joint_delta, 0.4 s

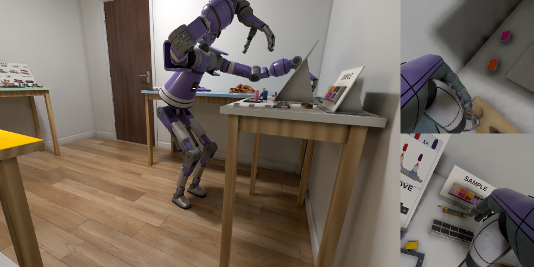R joints 124 47 -54 103 -112 102 -134, 562 -204 1076, 0 0 -100, 100 0 0, 96, tips 15 -12 123, 21 106 124, 4 106 125, -13 107 122. L joints 99 46 -33 55 60 -73 -14, 679 429 895, 0 0 -100, -99 13 0, 11, tips 15 -29 124, 15 -66 125, 7 -43 75, -10 -40 66. Torso joints 320. Base. Camera 910 -1029 929, -60 76 -26, 78 62 2

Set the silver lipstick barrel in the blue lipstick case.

L500500500500500500500491t500494500i500507500m500500500r500500500 B500500500
